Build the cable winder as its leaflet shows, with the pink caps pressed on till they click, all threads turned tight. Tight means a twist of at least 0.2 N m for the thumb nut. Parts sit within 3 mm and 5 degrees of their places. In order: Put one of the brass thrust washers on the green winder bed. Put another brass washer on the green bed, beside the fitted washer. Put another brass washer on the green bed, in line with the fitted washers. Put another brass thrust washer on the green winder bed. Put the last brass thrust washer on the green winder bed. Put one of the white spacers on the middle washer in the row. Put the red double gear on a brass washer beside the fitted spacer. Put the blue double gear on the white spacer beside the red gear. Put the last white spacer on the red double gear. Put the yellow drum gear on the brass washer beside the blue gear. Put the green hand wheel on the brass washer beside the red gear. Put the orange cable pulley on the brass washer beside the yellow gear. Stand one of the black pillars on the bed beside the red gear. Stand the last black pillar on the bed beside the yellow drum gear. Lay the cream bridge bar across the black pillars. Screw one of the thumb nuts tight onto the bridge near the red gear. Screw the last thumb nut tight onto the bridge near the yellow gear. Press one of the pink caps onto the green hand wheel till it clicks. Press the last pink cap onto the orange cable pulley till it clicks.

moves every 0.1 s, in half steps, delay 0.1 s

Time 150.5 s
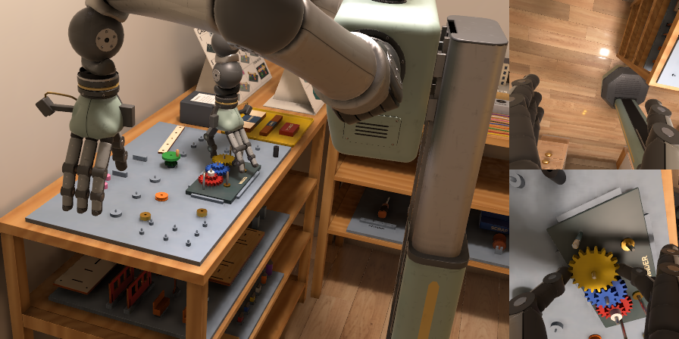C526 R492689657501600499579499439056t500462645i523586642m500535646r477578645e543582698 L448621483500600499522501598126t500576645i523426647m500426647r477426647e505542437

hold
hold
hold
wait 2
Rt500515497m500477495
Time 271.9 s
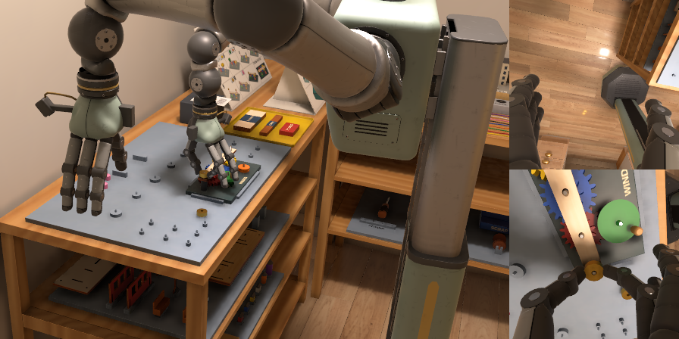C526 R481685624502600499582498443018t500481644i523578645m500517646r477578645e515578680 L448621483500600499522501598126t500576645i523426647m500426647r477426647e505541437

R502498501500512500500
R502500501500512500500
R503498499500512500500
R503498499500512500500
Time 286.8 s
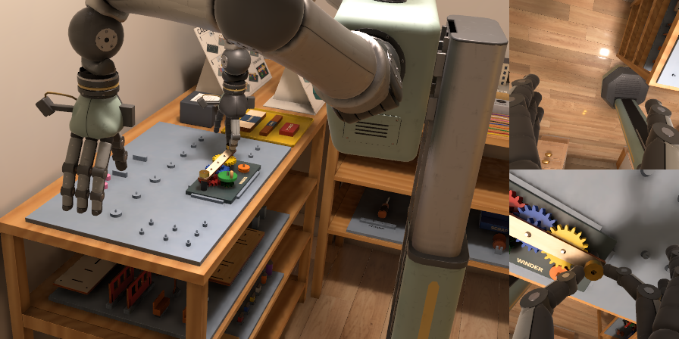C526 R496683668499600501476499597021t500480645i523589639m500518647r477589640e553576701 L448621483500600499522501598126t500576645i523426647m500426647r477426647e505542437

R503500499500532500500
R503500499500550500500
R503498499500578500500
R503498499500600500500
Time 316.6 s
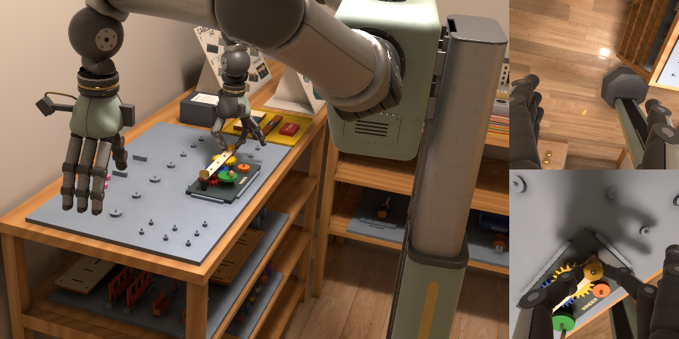C526 R496684668500600500596500527019t500480644i523588640m500517646r477586641e554581701 L448621483500600499522501598126t500576645i523426647m500426647r477426647e505541437

R501498498500612500500i500497502r500493503
R501496498500612500500i500498501r500495503
R503498499500612500500i500498501
R502498501500610500500e497502498 Le498498503
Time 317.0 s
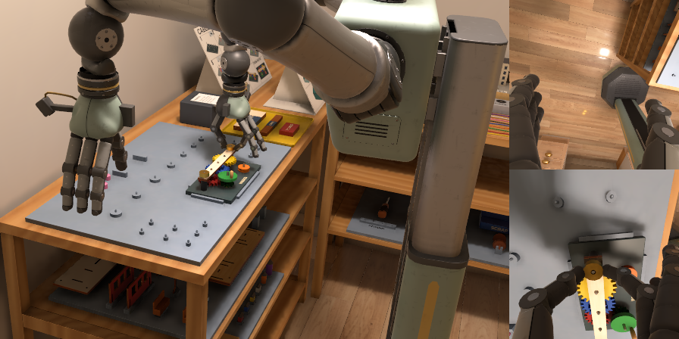C526 R496684668500600500590500456019t500480644i523587641m500517646r477579644e554581701 L448621483500600499522501598126t500576645i523426647m500426647r477426647e505541437

R500496500500612500500i500498501
R500496500500612500500
R502498501500612500500i500497501
R502498501500612500500e497502501
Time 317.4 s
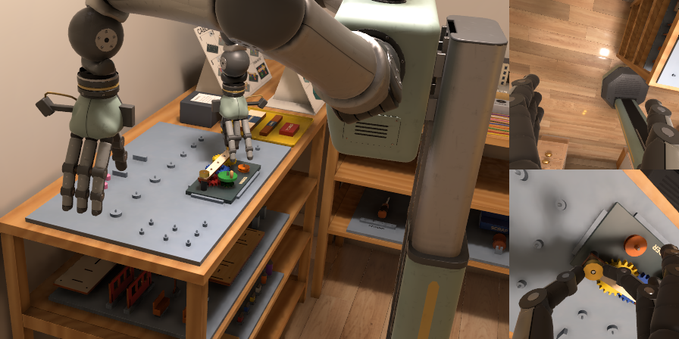C526 R496685668500600500518500402019t500480644i523585642m500517646r477578645e554583701 L448621483500600499522501598126t500576645i523426647m500426647r477426647e505541437

R502496501500612500500
R502496501500612500500i500496502
R502498501500612500500
R502496501500610500500e499498502
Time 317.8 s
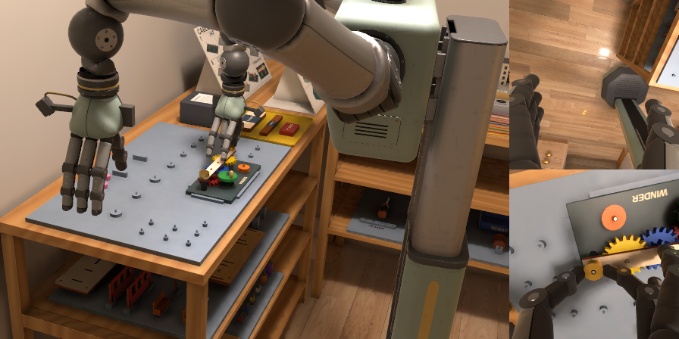C526 R496685668500600500438500421019t500480644i523581644m500517646r477578645e554584701 L448621483500600499522501598126t500576645i523426647m500426647r477426647e505541437

R503496499499602502500
R503496499500566500500
R503498499500526500500
hold
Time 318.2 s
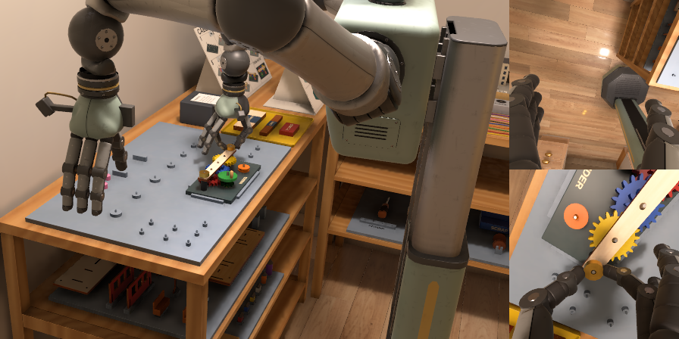C526 R496684668500600500405500468019t500480644i523579645m500517646r477578645e555584701 L448621483500600499522501598126t500576645i523426647m500426647r477426647e505542438

R503496499
hold
hold
R503496499
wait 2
Rt500505499m500493498
R503496499500498500500t500499500m500499500
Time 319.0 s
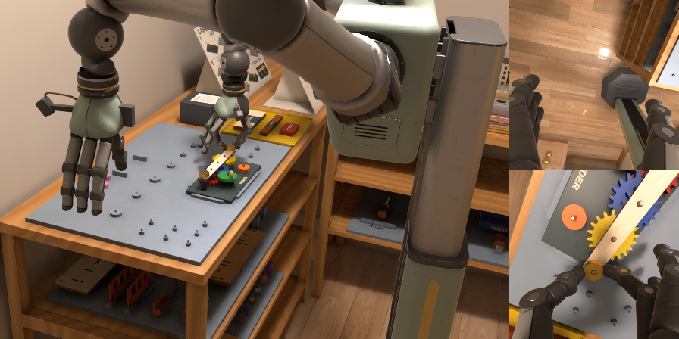C526 R496684668500600500405500470020t500480644i523579645m500517646r477578645e555584701 L448621483500600499522501598126t500576645i523426647m500426647r477426647e505542438

R503496499500490500500m500501500
R503496499500474500500
R503496499500438500500t500499500m500500499
R501498498500404500500t500498500m500500499e494492499
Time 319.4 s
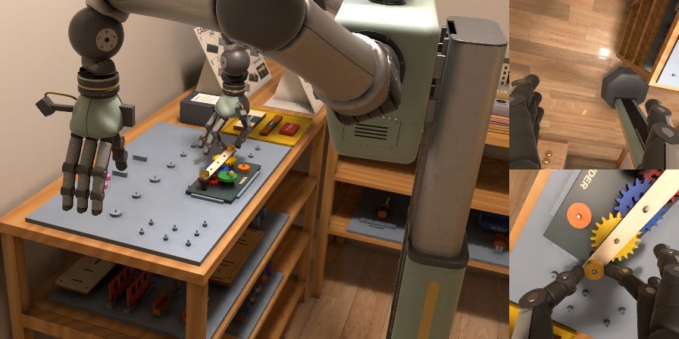C526 R496684668500600500415500448023t500479645i523579645m500519647r477578645e555584701 L448621483500600499522501598126t500576645i523426647m500426647r477426647e505542438

R501498498500386500500t500496500m500502500
R501498498500382500500m500502500
R503498499502382501500t500498500i500504498m500503500r500504498
R503500499502384501500i500514492r500514492e494492499
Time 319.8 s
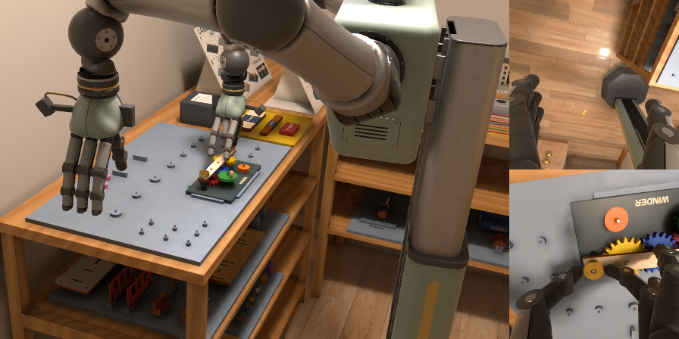C526 R496684668500600500484500401029t500475645i523579645m500521646r477579645e554583701 L448621483500600499522501598126t500576645i523426647m500426647r477426647e505542438

R504500498500384500500i500515491m500502500
R503498499500382500500i500513491r500514492
R503498499500384500500i500512491r500512491
R503498499500384500500i500510493r500511492e496494500
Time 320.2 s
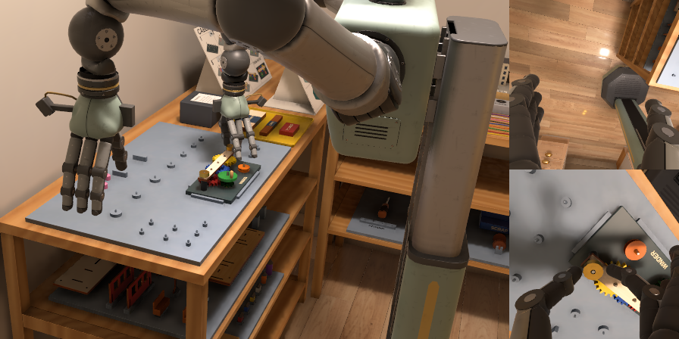C526 R496684668500600500566500425030t500475645i523595635m500523646r477594636e554582701 L448621483500600499522501598126t500576645i523426647m500426647r477426647e505542438

R503500499500384500500
R503500499498382499500i500504497e487490495
R503500499499382497500r500502498
R502500501501392498500
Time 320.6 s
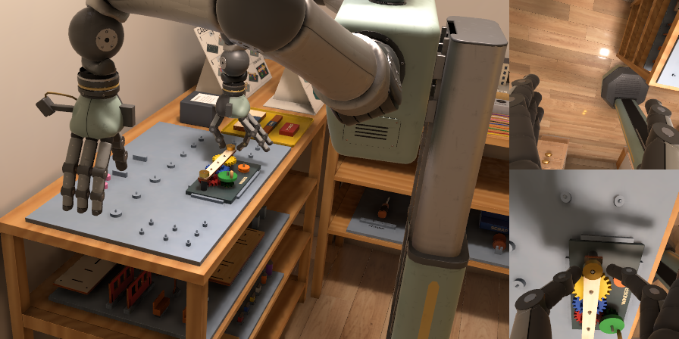C526 R496684668502600500600498491030t500475645i523602629m500523646r477601630e553580701 L448621483500600499522501598126t500576645i523426647m500426647r477426647e505542438

R503500499501432498500
hold
R503498499500496500500
hold
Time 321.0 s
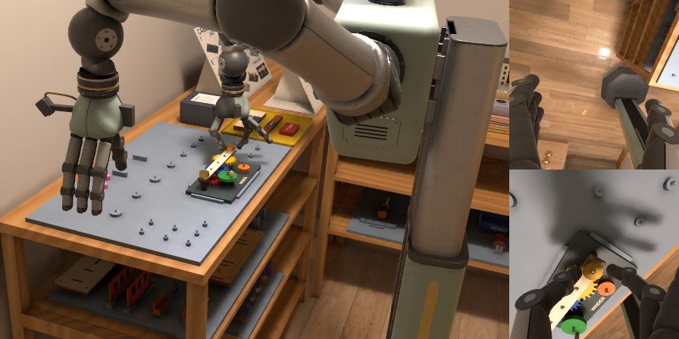C526 R496684668503600501595497532030t500475645i523603629m500523646r477602629e552580700 L448621483500600499522501598126t500576645i523426647m500426647r477426647e505542438

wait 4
R500500500
hold
hold
R503498499
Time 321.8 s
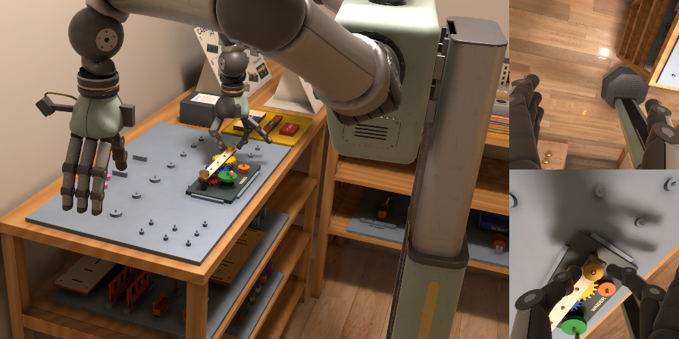C526 R496685668503600501595497532030t500475645i523603629m500523646r477602629e551580700 L448621483500600499522501598126t500576645i523426647m500426647r477426647e505542438

hold
Rt500503500m500497500
Rt500504500m500496500
Rt500504500
R502498501t500504500m500496500
Rt500499500m500496500
Rt500499500m500496500
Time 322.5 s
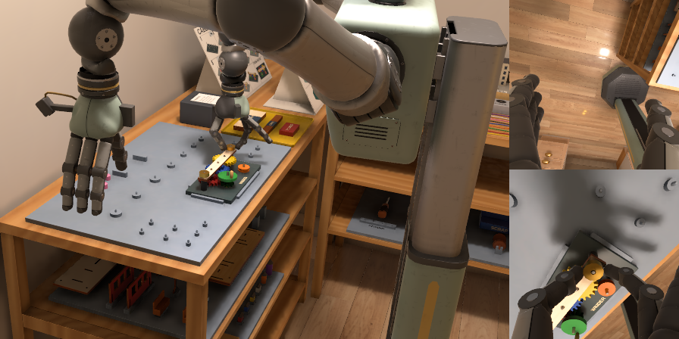C526 R496684668503600501595497532023t500479645i523603629m500519646r477602629e552580700 L448621483500600499522501598126t500576645i523426647m500426647r477426647e505542438

Rt500505499m500494498r500499501
Rt500515495i500497503m500481492r500495504
Rt500523491i500494505m500470484r500494505
Rt500524489i500492506m500468482r500494505
Rt500524489i500493505m500467482r500494505
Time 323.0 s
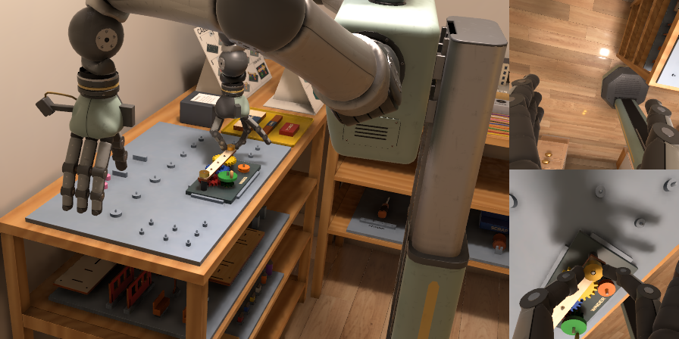C526 R496685668503600501595497532018t500480644i523599632m500516646r477598633e552580700 L448621483500600499522501598126t500576645i523426647m500426647r477426647e505542438

Ri500494505r500494505
Ri500493504r500493505
R503496499500502500500i500493504r500493504
R503496499500506500500i500496503r500493504
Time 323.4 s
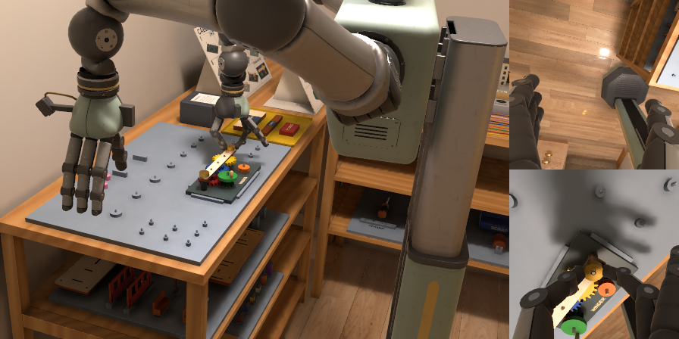C526 R496685668503600501595497532018t500481644i523592638m500516646r477591638e552580700 L448621483500600499522501598126t500576645i523426647m500426647r477426647e505542438

R503496499500510500500r500493504
R502496501500516500500i500503498r500493504
R502498501500524500500
R503496499500532500500r500495502
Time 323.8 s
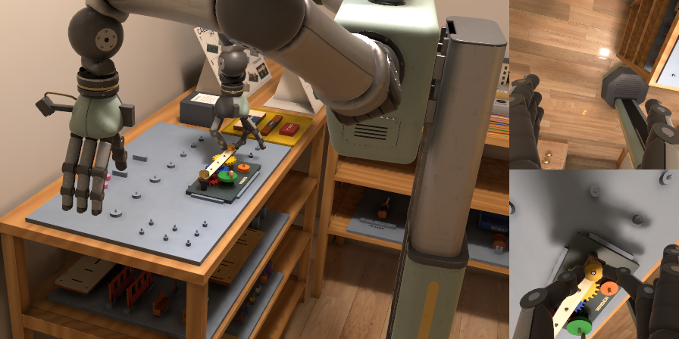C526 R496685668503600500598497520018t500481644i523588641m500516646r477582643e552580700 L448621483500600499522501598126t500576645i523426647m500426647r477426647e505542438

R503496499500532500500
R502498501500532500500i500498501r500497501
R502496501500532500500e497498498
R503496499502532501500
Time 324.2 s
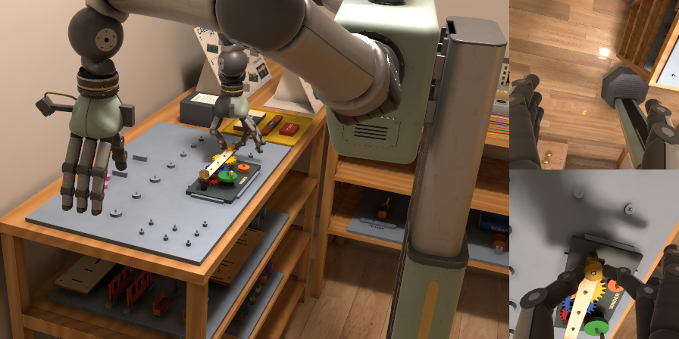C526 R496685668503600500600497498018t500481644i523587641m500516646r477579645e552581701 L448621483500600499522501598126t500576645i523426647m500426647r477426647e505542438

R503496499502532501500i500498501
R502496501500532500500
R502496501499532502500i500497501
R502496501499532502500
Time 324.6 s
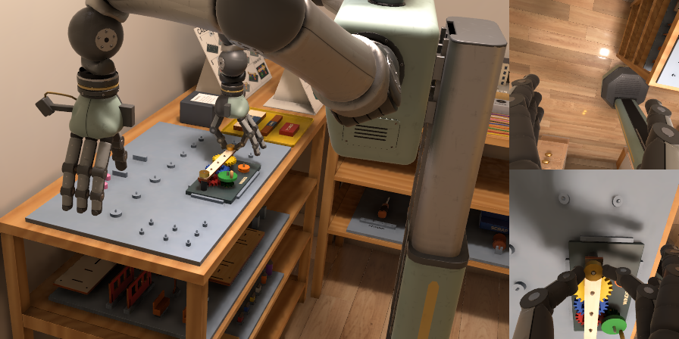C526 R496685668503600500597497475018t500481644i523585642m500516646r477578645e552581701 L448621483500600499522501598126t500576645i523426647m500426647r477426647e505542438

R500496500500532500500i500497501
R500498500500532500500i500496502
R502496501500532500500i500495502e497496498
R502496501500528500500
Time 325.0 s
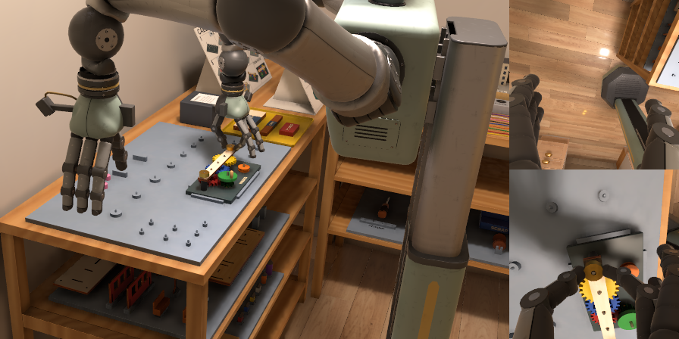C526 R496684668502600499587497451018t500481644i523580644m500516646r477578645e553581701 L448621483500600499522501598126t500576645i523426647m500426647r477426647e505542438

R502498501500520500500
R503496499500514500500
R503496499500512500500
R500498500500512500500
